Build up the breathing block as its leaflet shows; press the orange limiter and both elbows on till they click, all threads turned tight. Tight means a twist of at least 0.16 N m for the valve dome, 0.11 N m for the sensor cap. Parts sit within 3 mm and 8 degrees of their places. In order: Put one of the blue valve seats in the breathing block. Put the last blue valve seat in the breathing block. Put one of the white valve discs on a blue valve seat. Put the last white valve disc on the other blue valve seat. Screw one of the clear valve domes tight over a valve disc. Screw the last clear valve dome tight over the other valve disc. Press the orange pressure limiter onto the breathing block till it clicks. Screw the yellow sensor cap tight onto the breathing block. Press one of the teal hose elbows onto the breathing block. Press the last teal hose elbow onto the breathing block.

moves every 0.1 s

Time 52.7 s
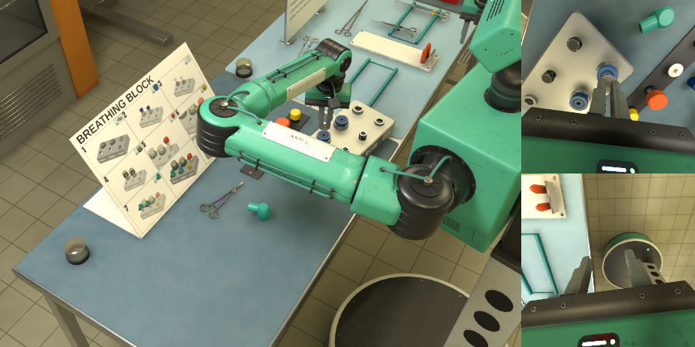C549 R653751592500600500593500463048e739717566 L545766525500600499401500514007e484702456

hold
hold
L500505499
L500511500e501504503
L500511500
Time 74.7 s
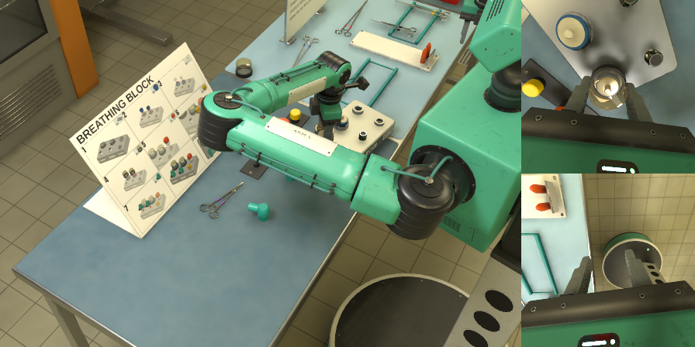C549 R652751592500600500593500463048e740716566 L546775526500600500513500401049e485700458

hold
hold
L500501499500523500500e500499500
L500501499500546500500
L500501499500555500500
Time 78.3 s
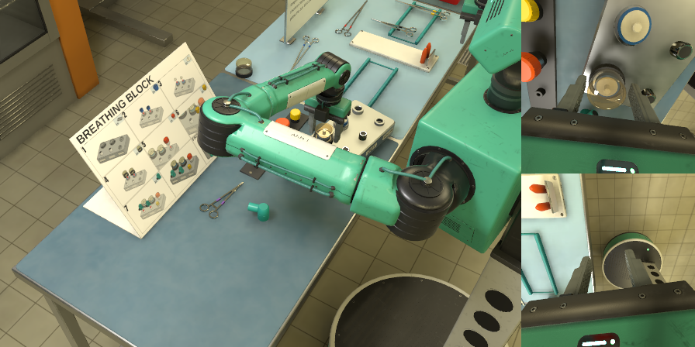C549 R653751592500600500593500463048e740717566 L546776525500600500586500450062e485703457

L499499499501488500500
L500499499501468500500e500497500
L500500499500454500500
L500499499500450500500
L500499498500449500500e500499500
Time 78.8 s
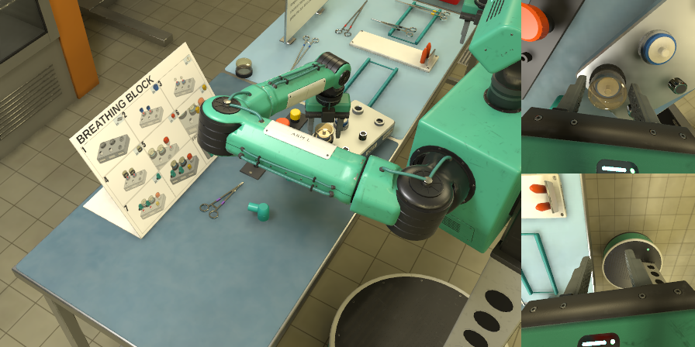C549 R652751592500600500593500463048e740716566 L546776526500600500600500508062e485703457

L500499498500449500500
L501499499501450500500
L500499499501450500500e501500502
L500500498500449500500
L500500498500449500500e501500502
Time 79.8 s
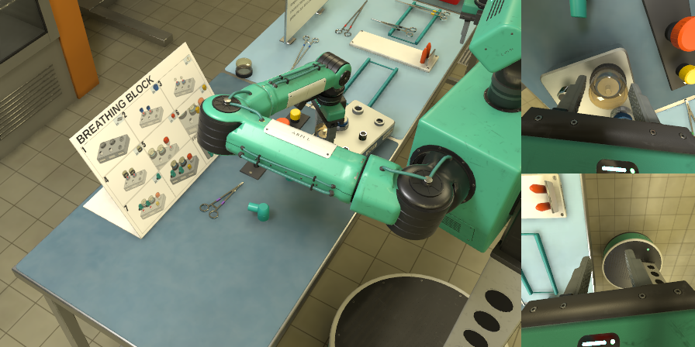C549 R652751592500600500593500463048e740716566 L546776526500600500458499591062e485702457

L500499499500450499500
L500499499500450500500e501498502
L500499499500449500500
L501499499501449500500
L500500498501449500500e501499501
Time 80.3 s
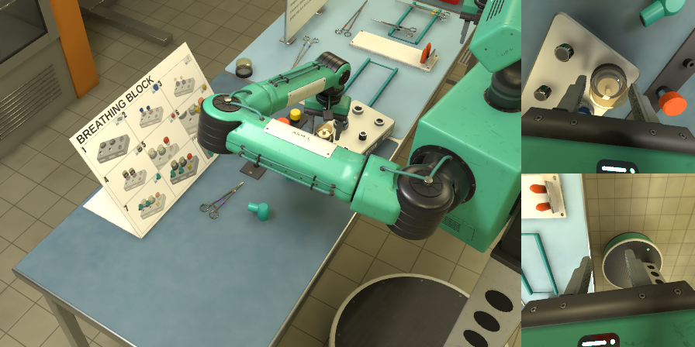C549 R652751592500600500593500463048e740716566 L546776526500600501402500519062e485702457

L500500498500460500500
L500499499500481500500
hold
hold
L500499499500500500480
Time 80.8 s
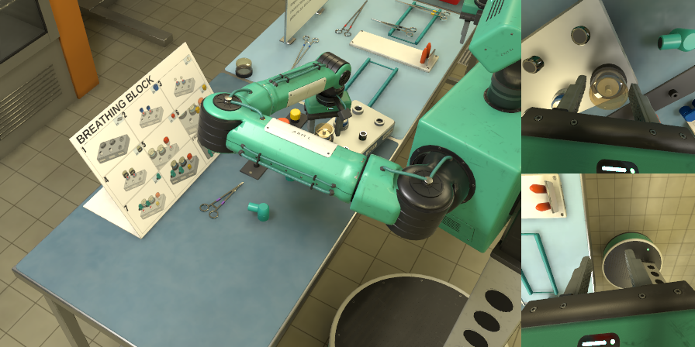C549 R652751592500600500593500463048e740716566 L546776526500600500401500483062e485701458

hold
hold
hold
L501499498500511500500
L501499498500532500500
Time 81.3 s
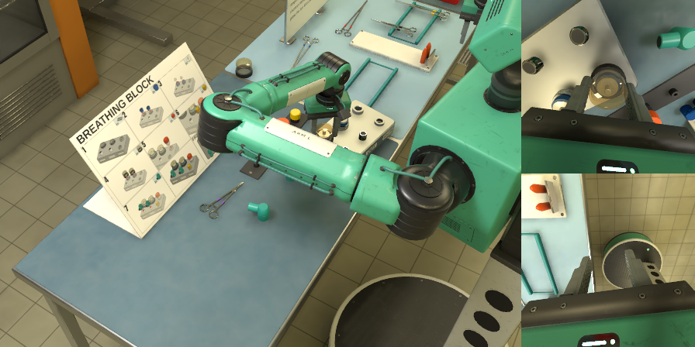C549 R652751592500600500593500463048e740716566 L546776526500600500401500484049e485701458

L501499498500546500490e500501500
L501499498500551500500
L501499498500552500500
L501499498500551500500e500499500
L501499498499550500500
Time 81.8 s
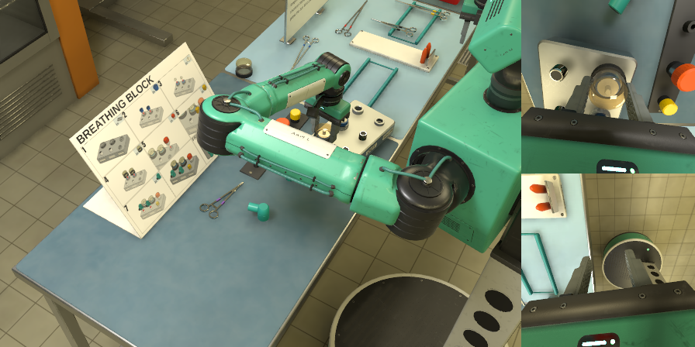C549 R652751592500600500593500463048e740716566 L546776526500600501431499572049e485701457

L501499498499551500500
L501499499500552500500
L501499499500551500500e502500503
L501499499499550501500
L501499499500551501500
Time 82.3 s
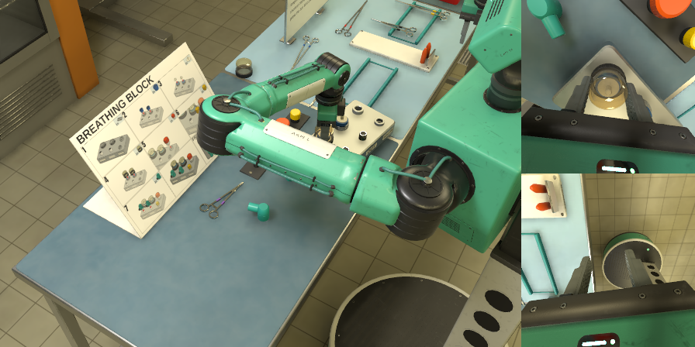C549 R652751592500600500593500463048e740716566 L546776526500600501519499598049e485702457

L501499499500551501500
L501499499500551501500e501499502
L501499499500551501500
L501499499500551501500
L501498499500551501500
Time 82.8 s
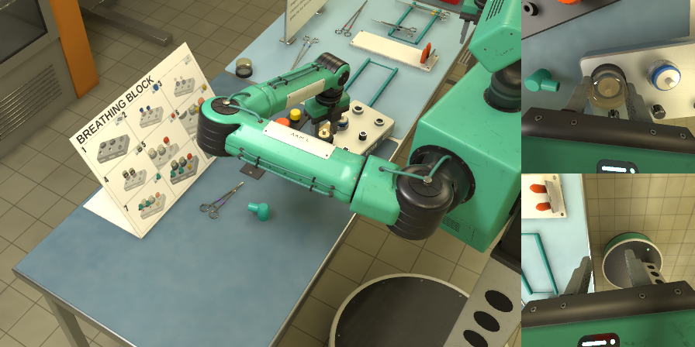C549 R652751592500600500593500463048e740716565 L546776526501600501591499541049e484703457

L501498499500550501500e502498503
L501498499500551501500
L501498499500551501500
L501498499500539501500
L501498499500519501500
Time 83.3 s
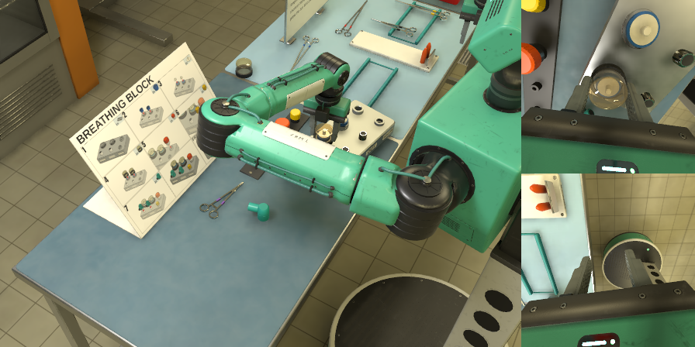C549 R652751592500600500593500463048e740716566 L546776526501600500589499455049e484704457

hold
hold
L501498499501500501513
hold
hold
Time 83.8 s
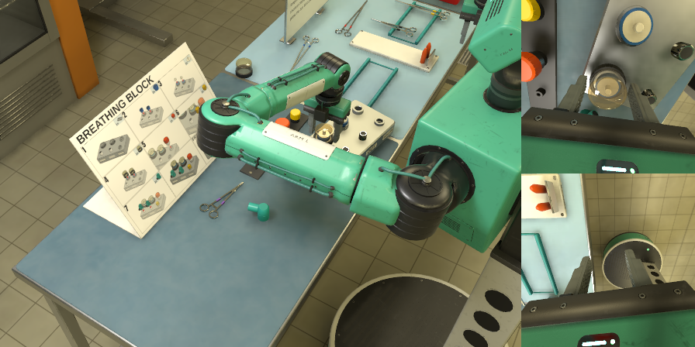C549 R652751592500600500593500463048e740716566 L546776526500600500587500450062e484704457

hold
L499500499500496500500
L499500499500478500500e500497500
L500499499500459500500
L501498498500451500500
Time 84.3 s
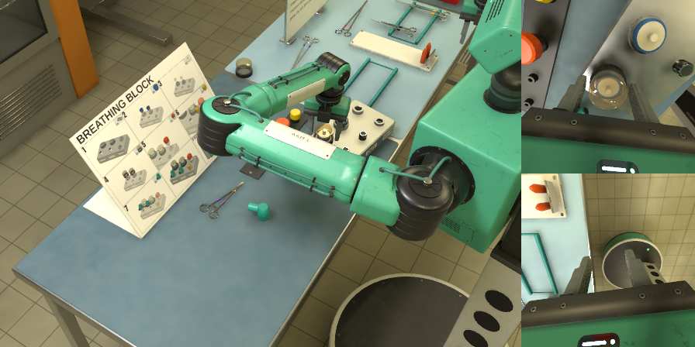C549 R652751592500600499593500463048e739717566 L546776526500600500598500480062e485703457

L501499498500450500500e501499502
L500500499501450500500
L500499499501449500500
L500499498500449500500e500498500
L500499499500449500500
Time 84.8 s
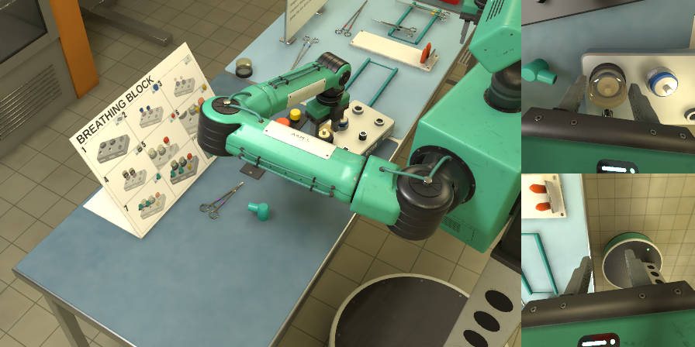C549 R652751592500600500593500463048e739716566 L546776526500600500573500569062e485702457

L500499499500449500500
L500499499500449500500e500500501
L500500498501450500500
L500500498501449500500e500499500
L500500498500449500500
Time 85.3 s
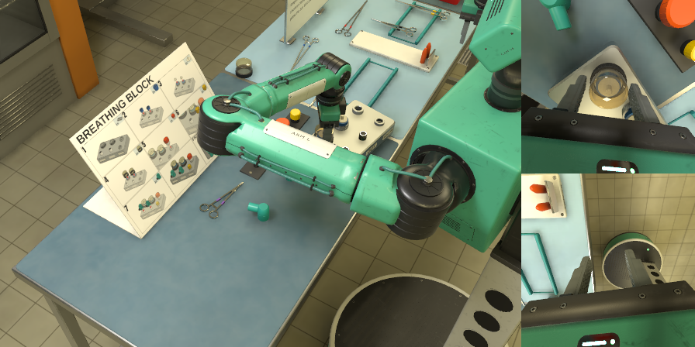C549 R652751592500600500593500463048e740716566 L546776525500600501486499599062e485702457

L500499499500449500500e502498503
L500499499500450499500
L500499499501450499500
L500499498500450500500e500499500
L500499498500449500500
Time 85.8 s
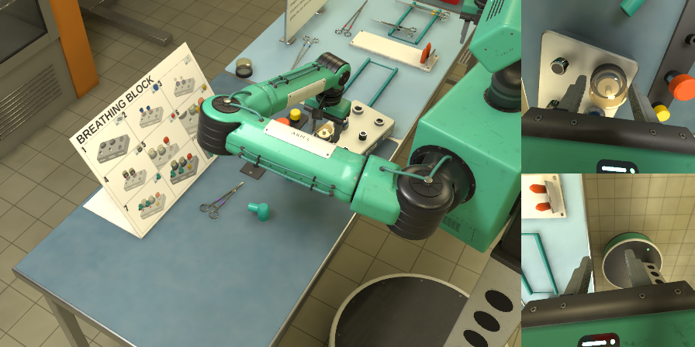C549 R652751592500600500593500463048e740716566 L546776525500600500411500546062e485702457

L500499499500449500500
L500499499500453500500e501499502
L500499499500470500500
hold
hold
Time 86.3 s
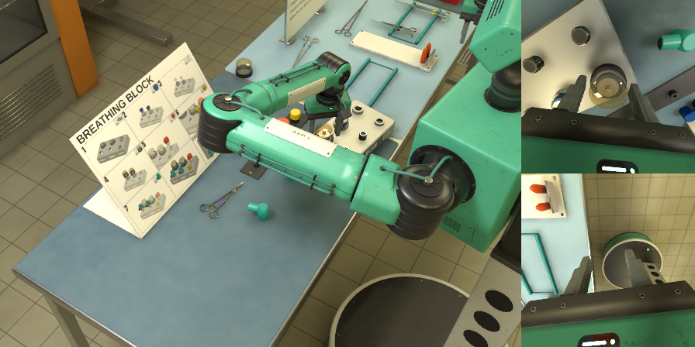C549 R652751592500600500593500463048e740716566 L546776526500600500402500482062e485701458

L500499499501500500480
hold
hold
hold
L501499498500504500500
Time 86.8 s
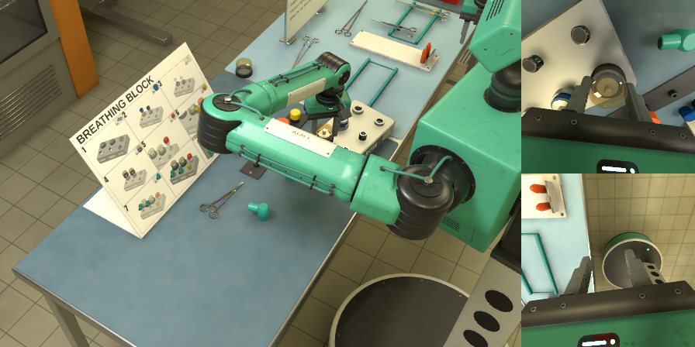C549 R652751592500600500593500463048e740716566 L546776526500600501402500482048e485701457

L501499498500521500500
L501499498500540500490e500499500
L501499498500550500500
L501499498500552500500
L501499498500551500500
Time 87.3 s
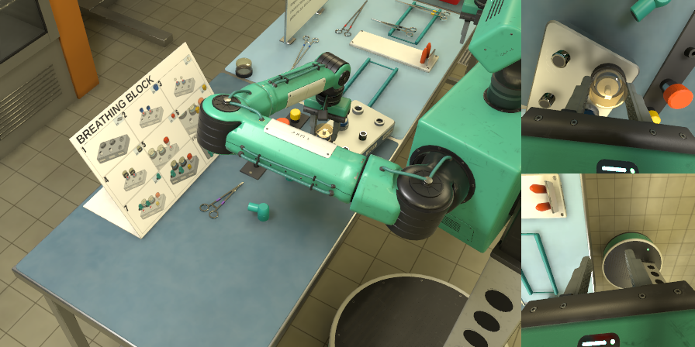C549 R652751592500600499593500463048e740716566 L546776526500600501413500549048e485702457

L501499498499551500500e501499502
L501499498499551501500
L501499498500551501500
L501499499500551501500
L501499499500551501500e500499501
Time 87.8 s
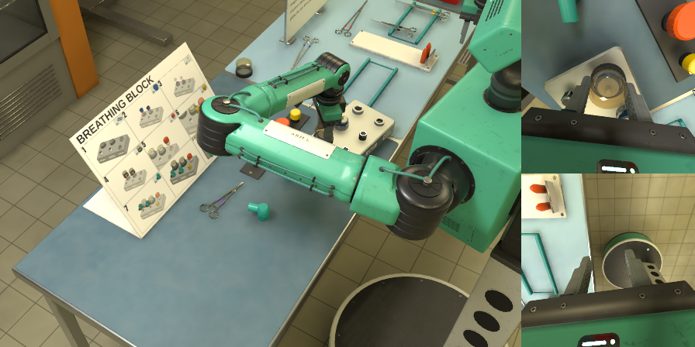C549 R652751592500600500593500463048e740716566 L546776526501600501490499600048e484703457

L501499499500551501500
L501499499500551501500
L501499499500551501500
L501499499500551501500e501499502
L501499499500550501500
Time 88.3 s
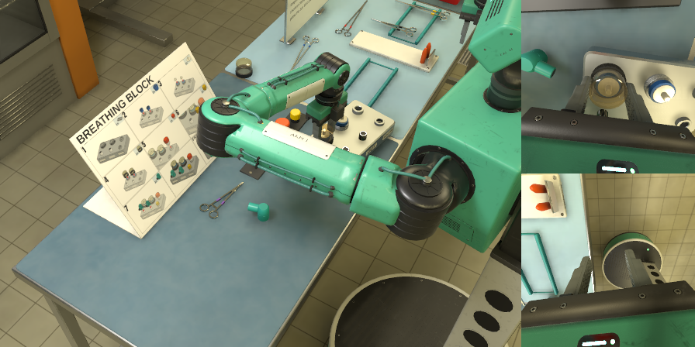C549 R652751592500600500593500463048e740716566 L546776526501600500570499572048e484703457

L501499499500550501500
L501499499500551501500e501498502
L501499499500551501500
L501499499501552501500
L501498499501548501500
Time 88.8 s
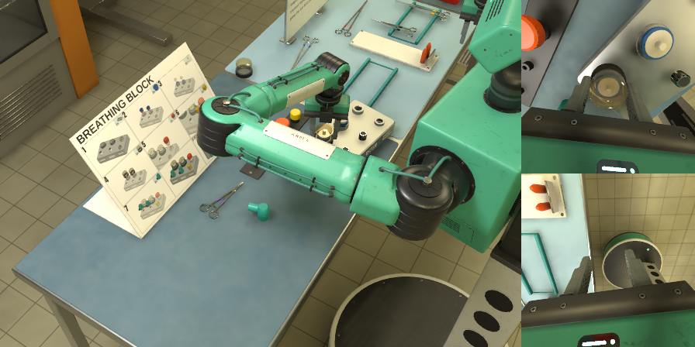C549 R652751592500600500593500463048e740716566 L546776526501600500599499487049e485703457

L501498499500532501490
L501499499500514500490
L501499499500505500490
L501499498
hold
hold
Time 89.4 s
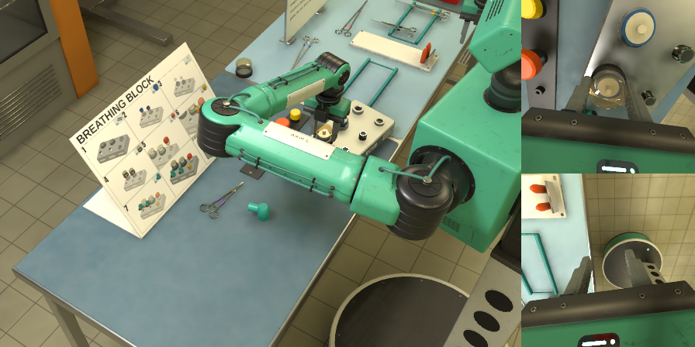C549 R652751592500600500593500463048e740716566 L546776526500600500588500453048e484704457

L501499498500503500514
hold
hold
hold
R493498500501498500527 L499490499e500492499
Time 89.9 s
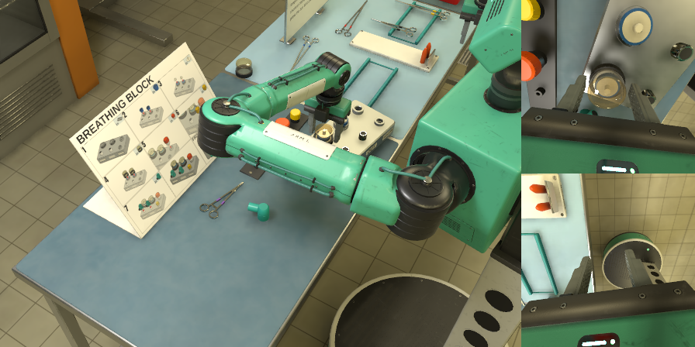C549 R653751592500600500593500463048e740716566 L546776526500600500587500451062e484704457

R480495502502496500500 L500474499e500483497
R466496503502494499500 L498464495501495500500e499478492
R454500505503492499500 L495464488500486500500
R448504506503491499500 L489471476500480500500
R447506506503490499500 L482481462500476500500
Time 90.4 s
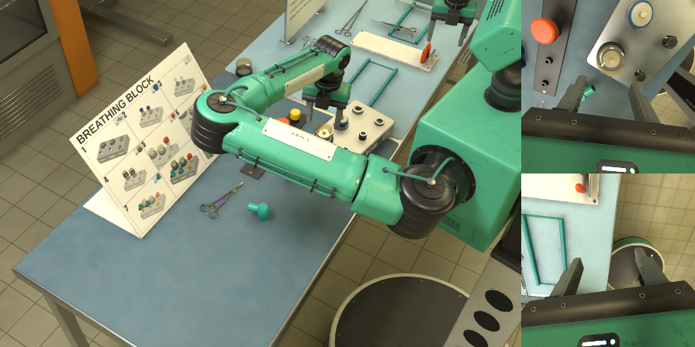C549 R630752595502600504597499476075e724711584 L543759519500600501596500471062e483694450

R447506505503490500500 L477487453500474500500
R447505505504491500500 L477491450500473500500e488494446
R447506506504491500500e449491530 L478492451500474500500e491494444
R447507507504491500500 L477493451499474500500e494496442
R448506507504491501500 L476494450499474500500
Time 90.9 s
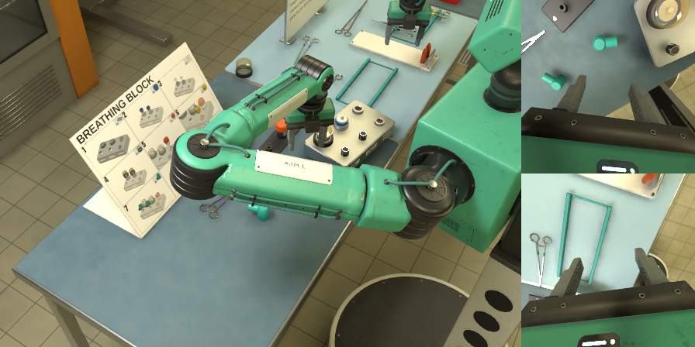C549 R601756599501599510600499493075e696706601 L530755493500600501598500521062e477690419

R447506506503490501500 L476494449499474500500
R447506507503490500500 L477494449500474500500
R447506507504491500500 L477495450500474500500
R448507506504491501500 L477495451499474500500e515509435
R447507507503491501500e450498505 L477495451499474500500e520510434
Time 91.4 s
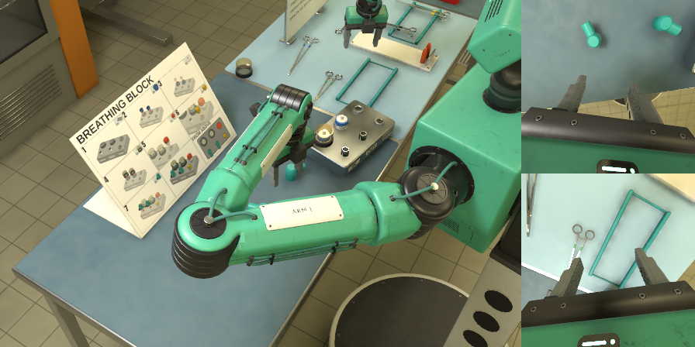C549 R572760602499599516599499511075e668705608 L517752466500600501576500565062e482695383

R448507507503491501500e451499503 L477495450499474500500
R448506508504491501500e451500500 L477496450499474500500
R448507508504490501500 L477496451500474500500
R447507508504490502500 L476496450499473500500
R448506508503491502500 L476495450499473500500
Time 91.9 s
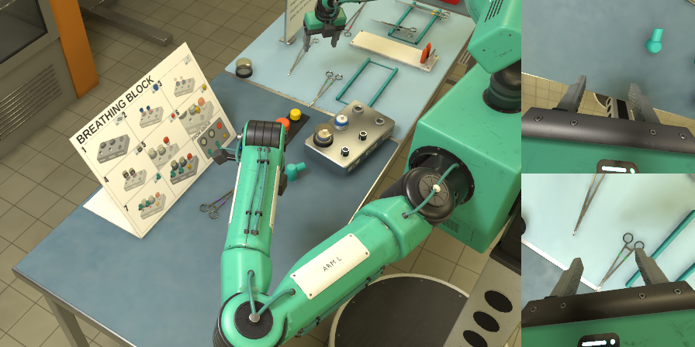C549 R543765606494598521596499528075e641706608 L504750439500600501536499593062e500706349

R449506508503491502500 L477496451499474500500
R448507508503491502500 L477496451499474500500
R448507508503491502500 L477496451499474500500e538524470
R448508509504490502500 L477497451499474501500
R448508509504490502500 L477498451499474501500
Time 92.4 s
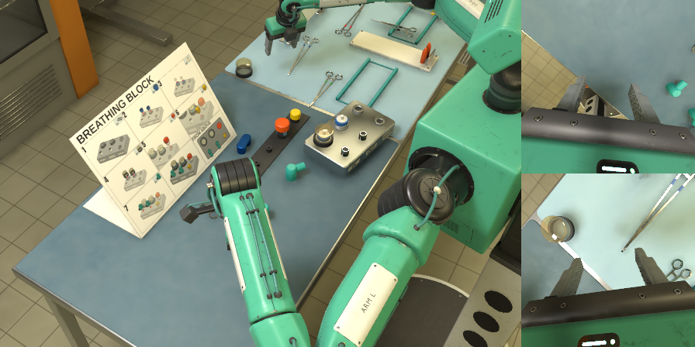C549 R517769609489596524590500543075e616709600 L493749416500600501492499600062e522719330

R449508509503491502500 L477498450499474500500e533506482
R450508508503491502500 L477499451499474500500e531494484
R456507508503492502500 L477500452499474500500e529484485
R464506507502493502500 L478501452499475501500e527478487
R478504505502496502500 L481501457499478501500e522477490
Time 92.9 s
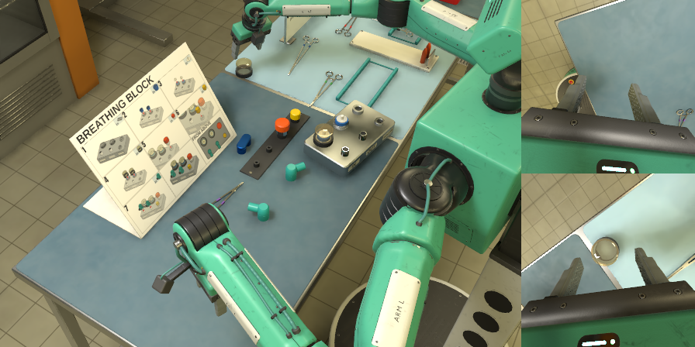C549 R489774612483595526582500557075e592713585 L479750387501600501442500582062e540716321

R492501503 L484499465499481501500e513483495
L490499478499488501500
R503499502500500501500 L496499490
L500499498500499500500
hold
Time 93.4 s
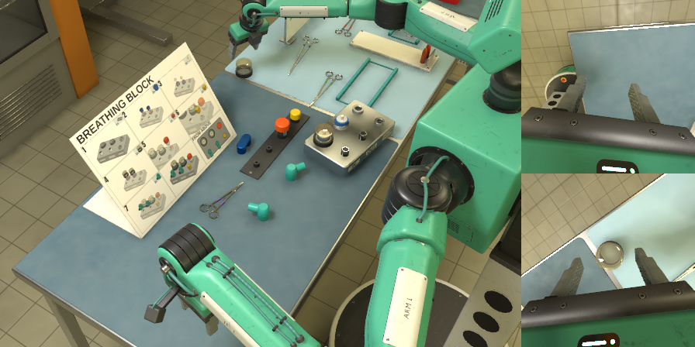C549 R488774613481595526582500558075e590714584 L475750379501600500430500572062e545712319

hold
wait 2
R502498501 L502499502
L503499502
hold
R502499500
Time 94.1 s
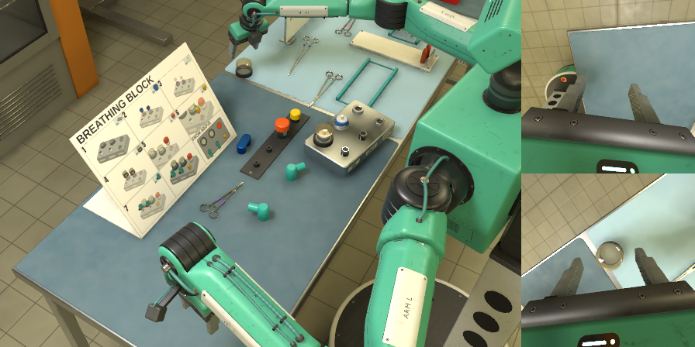C549 R488774613481595526582500558075e591714584 L475750379501600500431500572062e545712319

hold
R502500500
R502510500
R501520499
R501523499
R501518500
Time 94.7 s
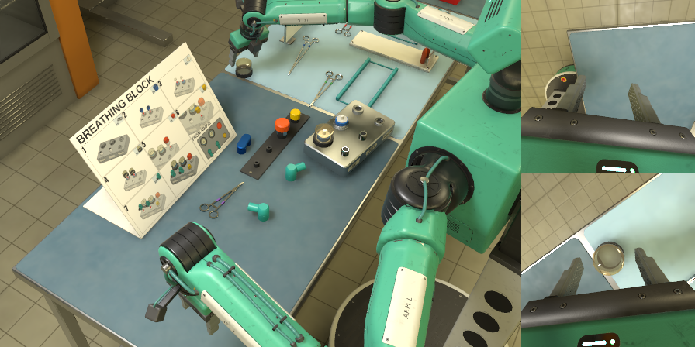C549 R488782613482595526582500558075e590717583 L475750379501600500431500572062e545712319

R501515500
R501513500
R502510499
R502508499
hold
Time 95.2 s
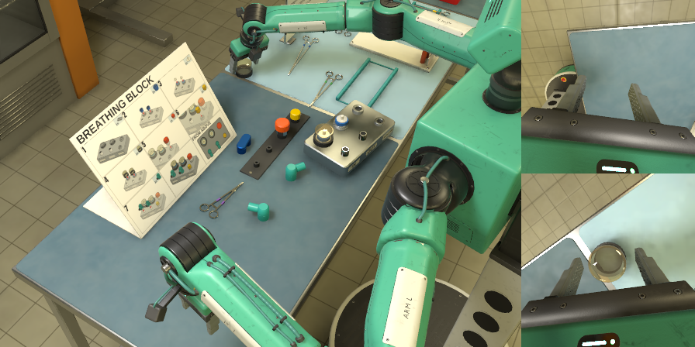C549 R488788613481595526582500558075e589721582 L475750379501600500431500572062e545712319

hold
hold
hold
R502499500500500500460
R501499500500500500460
R501499500500500500460
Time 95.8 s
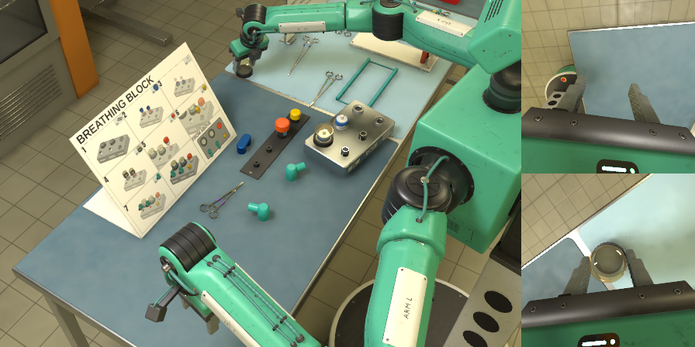C549 R488788613482595526582500558048e589721582 L475750379501600500431500572062e545712319

R502499500500500500490
R502497500500499500490
R502484500500496500490
R503468498500493500500
R513463487500488501500
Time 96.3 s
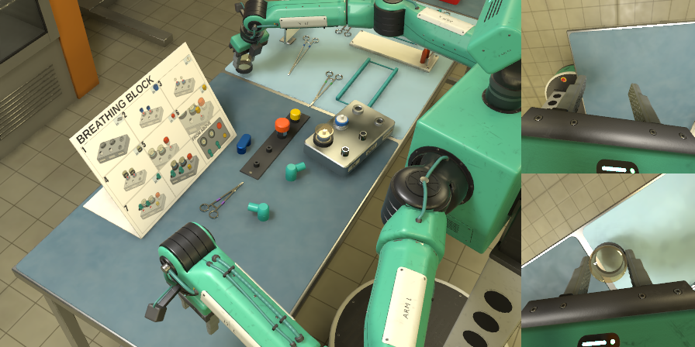C549 R488782612480595525578500562048e591718584 L475750379501600500431500572062e545712319

R526469473500484501500
R535477465500482500500
R537483462499482499500
R537487460499482499500
R537489459499481499500 L500499500
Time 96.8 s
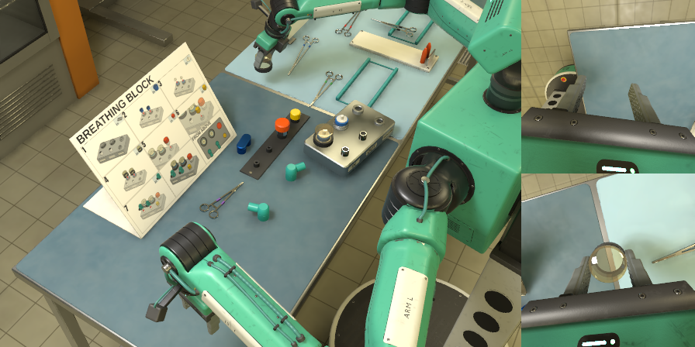C549 R503771597473594519557500582048e613710599 L475750379501600500431500572062e545712319

R538490460500481499500
R539490460500482500500
R539490459499482500500
R538491459499481499500
R539492459499481499500e523493506
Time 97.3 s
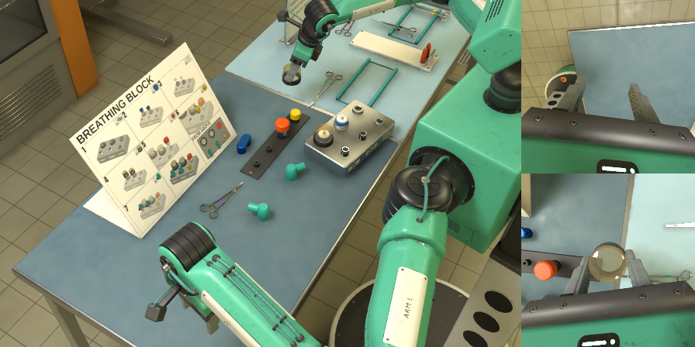C549 R523765575468594509526500597048e629708605 L475750379501600500431500572062e545712319

R539493459500482499500
R539494458500482499500
R539496458499481500500
R539499460499481500500
R538501461500482499500
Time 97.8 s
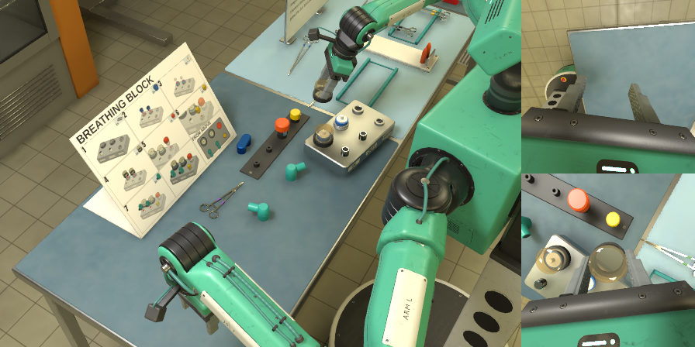C549 R546762551467594497488499599048e640706607 L475750379501600500431500572062e545713319

R533502466500485499500
R526503473499488499500e504500500
R515502484499493500500
hold
hold
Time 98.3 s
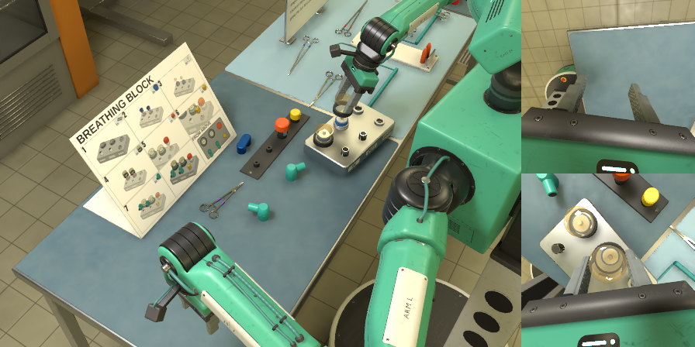C549 R557763539469595491471500596048e643707608 L475750379501600500431500572062e545712319

hold
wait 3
R501500499
hold
hold
hold
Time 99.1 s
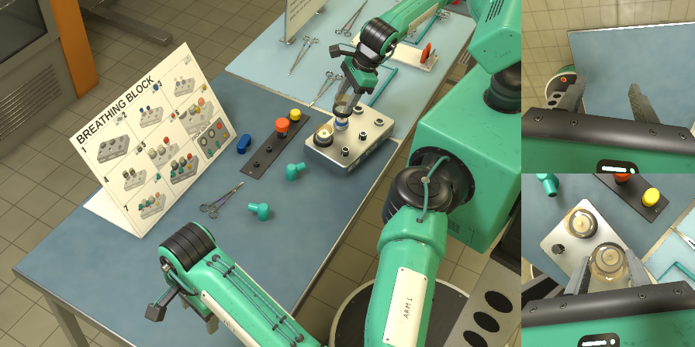C549 R557763539469595491471500596048e642707608 L475750379501600500431500572062e545712319

R502506501
R503513501
R502517501
R502517500
R502514500
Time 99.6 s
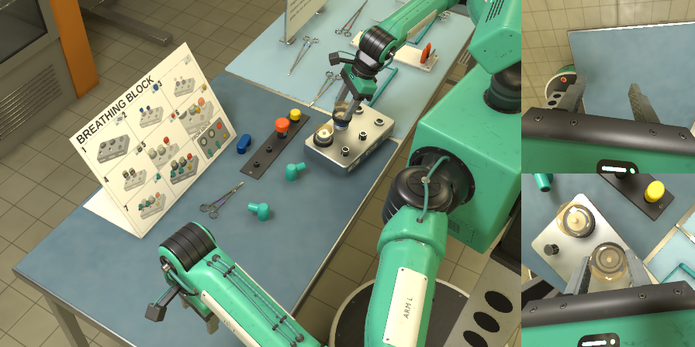C549 R557770539469595491471500596048e643711608 L475750379501600500431500572062e545712319

R502511500500501500500
R501509500500504500500
R501507500500508500500
R501505500500510500500
R502505500500510500500
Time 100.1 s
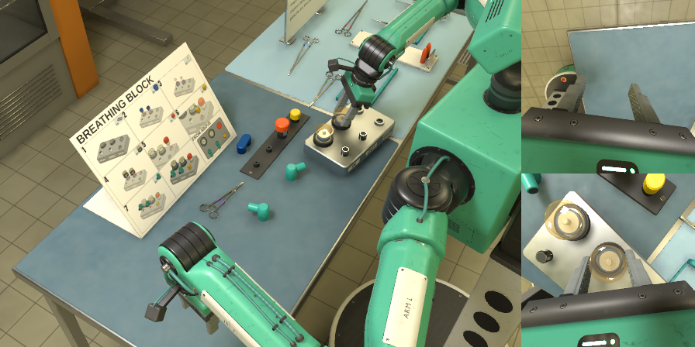C549 R557775539468595494481500598048e641714608 L475750379501600500431500572062e545712319

R502504501500506500500
R502503500
hold
hold
hold
R501503500500508500500
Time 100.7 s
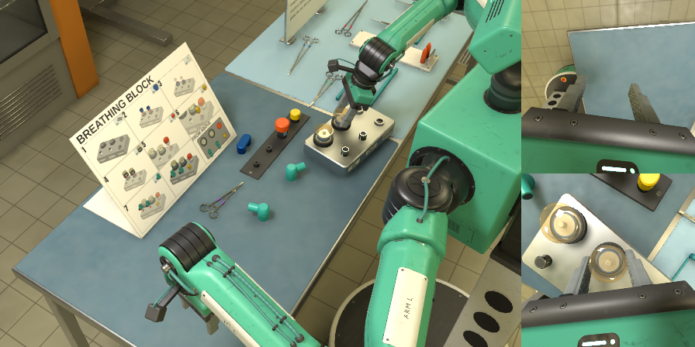C549 R557775540468595495486500599048e641714608 L475750379501600500431500572062e545712319

R501503500500515500500
R501503500500517500500
R502503500500517500500e491501499
R502503500500517500500
R502503500500517500500
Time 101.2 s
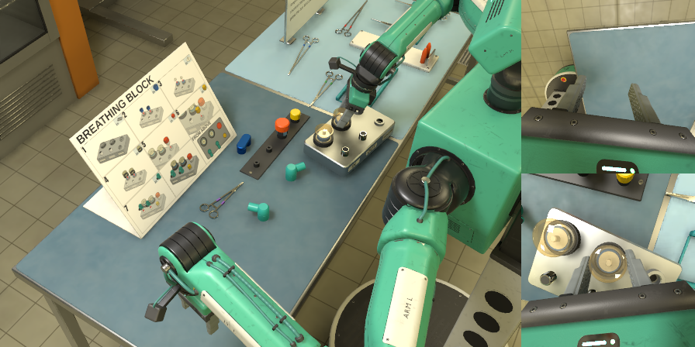C549 R557776540468595505516500599048e636715607 L475750379501600500431500572062e545712319

R502503500500517500500
R502503500500517500500
R502503500500517500500
R502503500500517500500
R502503500500517501500
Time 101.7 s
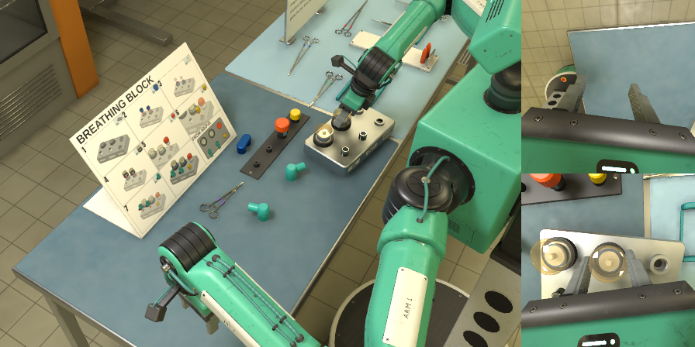C549 R558776540472595515547500588048e630716605 L475750379501600500431500572062e545712319

R502503500500517501500
R502503500500517500500
R502503500500517500500
R502503500500517500500
R502503500500517500500
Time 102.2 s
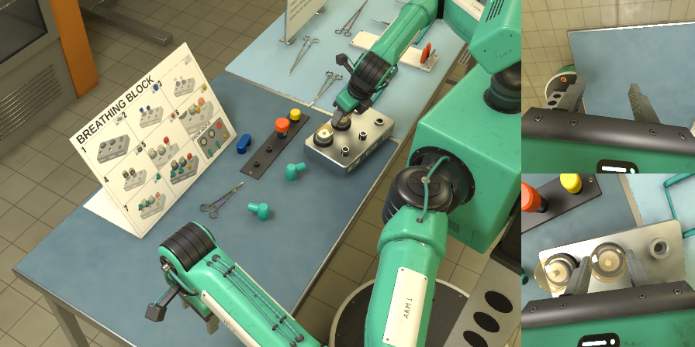C549 R558776541477595523570500571048e624718603 L475750379501600500431500572062e545712319

R502503500500517500500
R502503500500517500500
R502503500500517501500
R502503500500517501500
R502503500500518500500e490503496
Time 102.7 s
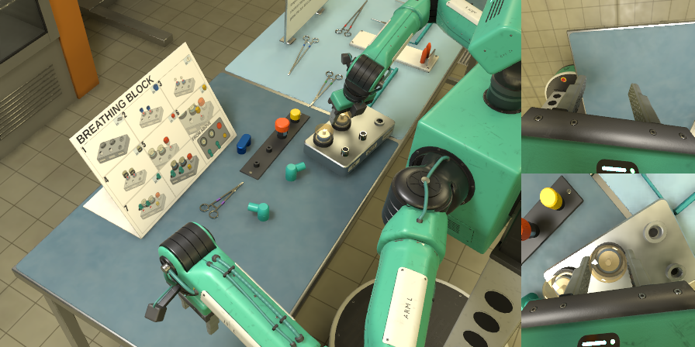C549 R558776541487595530591499542048e619720601 L475750379501600500431500572062e545712319

R502503499499518501500e490494496
R502502499499517501500e490488496
R502502499499515501500e491487496
R502502499499510501500
hold
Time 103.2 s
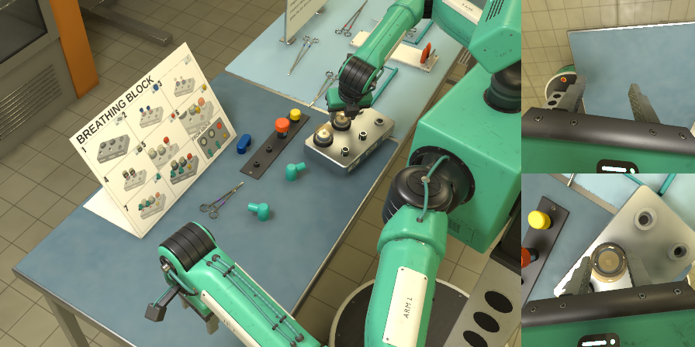C549 R558776541496595532599499515048e614715599 L475750379501600500431500572062e545712319

hold
R501502499500500501513
hold
hold
hold
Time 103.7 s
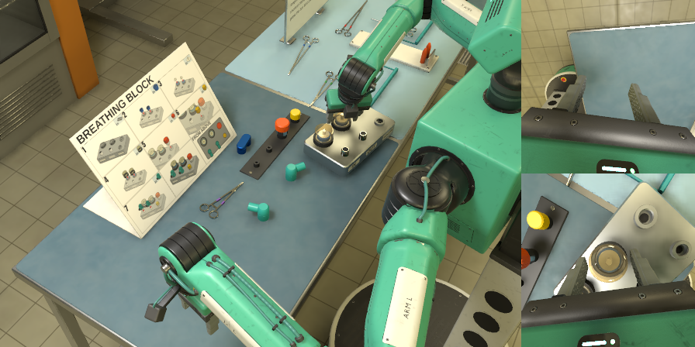C549 R558776541495594532599500515061e614716599 L475750379501600500431500572062e545712319

hold
hold
R502500500490500499500
R502501499481500497500
R503501499478500497500
